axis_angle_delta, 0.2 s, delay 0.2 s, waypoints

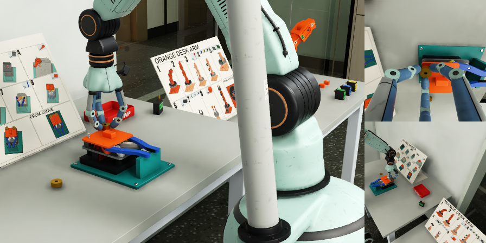R 446 -13 940, 0 -1 -100, -88 48 0, 24, tips 0 -19 147, 19 8 147, -18 10 146. Base. Camera -450 970 1443, 52 -78 -35, -83 -56 1

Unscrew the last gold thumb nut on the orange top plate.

position: 0.0 0.0 0.2; rotation: -0.01 0.00 -1.00 54.3; gripper: 3.0; thumb: 0.0 -0.4 0.0; index: 0.2 0.3 0.0; middle: -0.2 0.1 0.0
base: 0.0 0.0 0.0
